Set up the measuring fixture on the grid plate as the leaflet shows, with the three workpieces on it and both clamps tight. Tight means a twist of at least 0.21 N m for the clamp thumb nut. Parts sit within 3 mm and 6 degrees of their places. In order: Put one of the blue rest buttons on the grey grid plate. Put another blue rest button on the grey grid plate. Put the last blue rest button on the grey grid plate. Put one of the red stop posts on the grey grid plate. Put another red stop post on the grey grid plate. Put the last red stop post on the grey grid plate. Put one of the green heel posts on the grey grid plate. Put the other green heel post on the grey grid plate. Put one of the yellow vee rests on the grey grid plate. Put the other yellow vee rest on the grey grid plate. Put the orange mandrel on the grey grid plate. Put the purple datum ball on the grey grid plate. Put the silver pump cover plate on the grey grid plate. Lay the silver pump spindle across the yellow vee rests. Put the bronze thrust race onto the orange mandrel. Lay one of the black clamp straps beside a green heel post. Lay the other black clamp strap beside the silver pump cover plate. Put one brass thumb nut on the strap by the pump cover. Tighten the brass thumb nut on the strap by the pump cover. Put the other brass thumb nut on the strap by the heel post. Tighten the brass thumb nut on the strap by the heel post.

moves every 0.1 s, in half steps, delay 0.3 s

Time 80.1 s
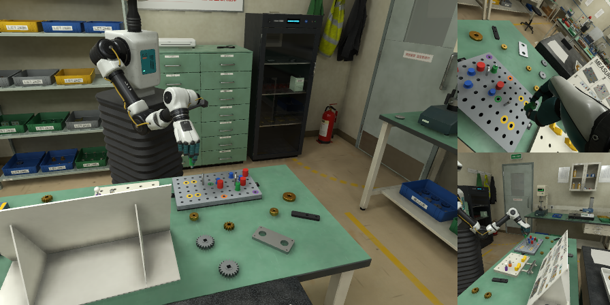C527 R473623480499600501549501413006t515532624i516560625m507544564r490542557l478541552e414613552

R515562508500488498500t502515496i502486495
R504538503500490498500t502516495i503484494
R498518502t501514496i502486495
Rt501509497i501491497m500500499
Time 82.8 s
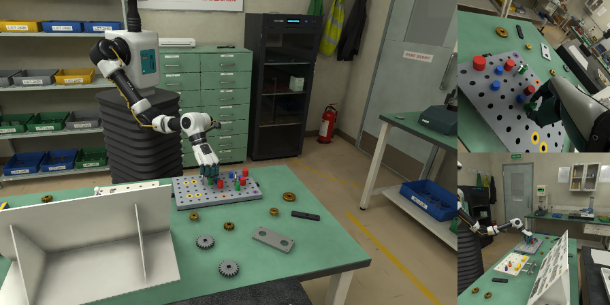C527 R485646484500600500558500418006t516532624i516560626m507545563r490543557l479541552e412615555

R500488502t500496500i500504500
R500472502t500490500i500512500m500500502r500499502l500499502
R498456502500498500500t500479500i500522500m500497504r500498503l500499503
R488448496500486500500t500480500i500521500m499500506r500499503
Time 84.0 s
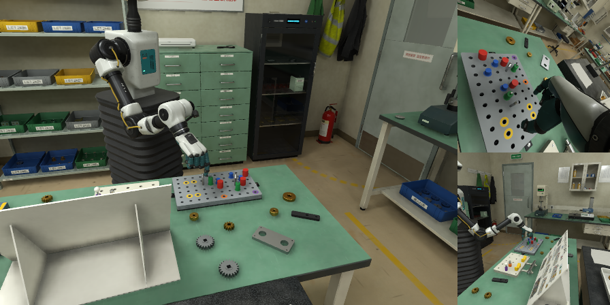C527 R467631473500600500585500448044t515506624i515587626m506543574r490539565l479538558e399616538

R423500458502462500500
R423504458502462500500
R426508456502462498500
R427510459500462498500
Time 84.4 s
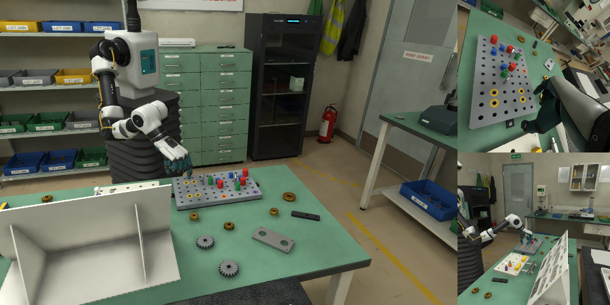C527 R453631465499600499595500469044t515506624i515587626m506543574r490540566l479539559e378613523

R427512459500462500500
R433514464500462500500
R440516467500462498500
R455518475500462500500
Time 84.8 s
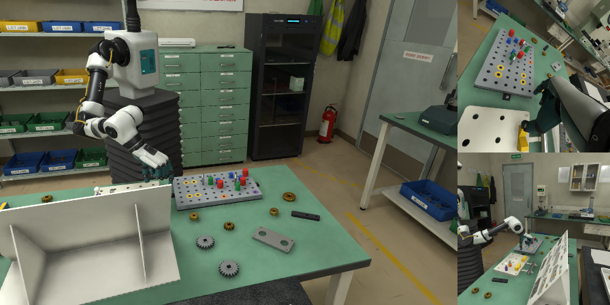C527 R436634455499600500600501500044t515506624i515587626m506543574r490540566l479539559e362604512

R470520483500466500500
R487518494500478500500
R496514501
R499508504
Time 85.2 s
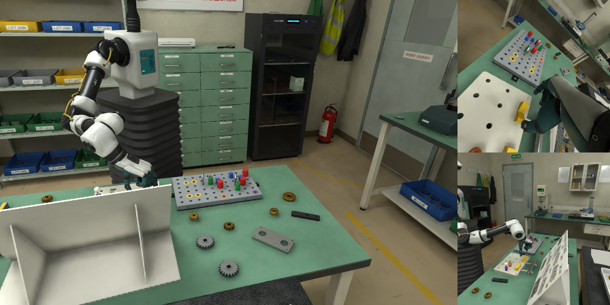C527 R428638450500600500597500522044t515506624i515587626m506543574r490540566l479539559e360599507

R499504504
R499500504500500500500
hold
R500496502
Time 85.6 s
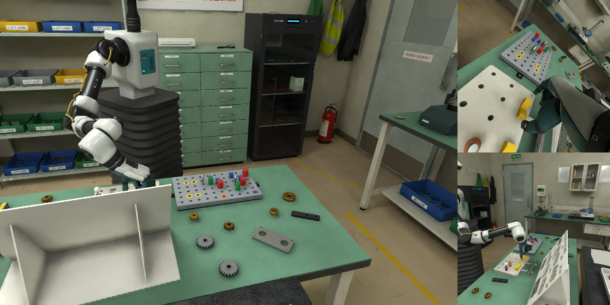C527 R428641450500600500597500526044t515506624i515587626m506543574r490540566l479539559e361599507

hold
hold
R499516504t499505500i500498499
R497534504
R497536504t500505500i500496500
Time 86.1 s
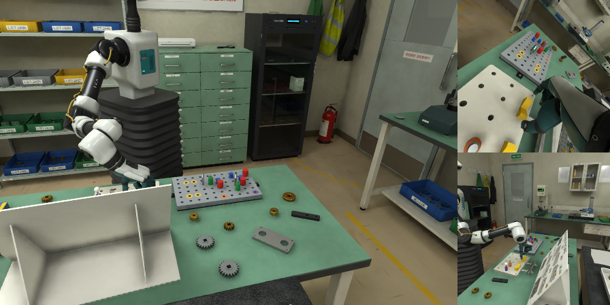C527 R428641450500600500596500526044t515506624i515587626m506543574r490540566l479539559e361599507

R500518502t500504500i500494500
R501506504t500504500
Ri500495500
Rt500503500i500495500
